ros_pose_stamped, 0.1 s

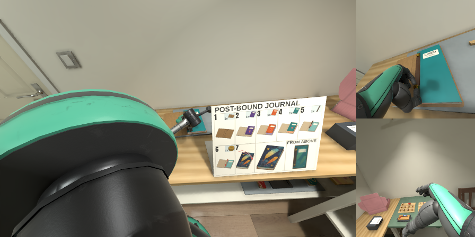R 380 -427 568, 67 43 -60, 67 -71 24, 96, tips 15 -12 123, 21 106 124, 4 106 125, -13 107 122, -28 104 102. L 366 482 28, 15 6 -99, -11 -99 -7, 3, tips 17 -33 107, 18 -59 108, 6 -43 74, -10 -40 66, -21 -39 60. Base. Head 58 38. Camera 88 73 532, 36 67 -65, 84 -53 -8
right_pose: {position: {x: 0.3796, y: -0.4272, z: 0.5683}, orientation: {x: -0.810, y: -0.379, z: -0.444, w: 0.060}}
right_gripper: {position: 0.0960}
right_thumb: {thumb_x: 0.0149, thumb_y: -0.0120, thumb_z: 0.1231}
right_index: {index_x: 0.0211, index_y: 0.1056, index_z: 0.1242}
right_middle: {middle_x: 0.0039, middle_y: 0.1063, middle_z: 0.1253}
right_ring: {ring_x: -0.0125, ring_y: 0.1067, ring_z: 0.1216}
right_little: {little_x: -0.0281, little_y: 0.1044, little_z: 0.1022}
left_pose: {position: {x: 0.3662, y: 0.4818, z: 0.0284}, orientation: {x: -0.995, y: 0.056, z: -0.073, w: 0.033}}
left_gripper: {position: 0.0031}
left_thumb: {thumb_x: 0.0172, thumb_y: -0.0333, thumb_z: 0.1069}
left_index: {index_x: 0.0181, index_y: -0.0594, index_z: 0.1084}
left_middle: {middle_x: 0.0064, middle_y: -0.0434, middle_z: 0.0738}
left_ring: {ring_x: -0.0096, ring_y: -0.0402, ring_z: 0.0659}
left_little: {little_x: -0.0210, little_y: -0.0394, little_z: 0.0595}
base: {forward: 0.0000, left: 0.0000, turn_left: 0.000}
head: {pan: 1.011, tilt: 0.663}

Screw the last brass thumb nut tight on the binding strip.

right_pose: {position: {x: 0.3796, y: -0.4269, z: 0.5684}, orientation: {x: -0.810, y: -0.379, z: -0.444, w: 0.060}}
left_pose: {position: {x: 0.3663, y: 0.4817, z: 0.0279}, orientation: {x: -0.994, y: 0.072, z: -0.076, w: 0.030}}
left_gripper: {position: 0.0013}
left_thumb: {thumb_x: 0.0182, thumb_y: -0.0343, thumb_z: 0.1049}
left_index: {index_x: 0.0190, index_y: -0.0568, index_z: 0.1062}
left_middle: {middle_x: 0.0064, middle_y: -0.0434, middle_z: 0.0713}
left_ring: {ring_x: -0.0096, ring_y: -0.0402, ring_z: 0.0634}
left_little: {little_x: -0.0210, little_y: -0.0395, little_z: 0.0575}
base: {forward: 0.0001, left: 0.0000, turn_left: 0.000}
head: {pan: 1.009, tilt: 0.662}
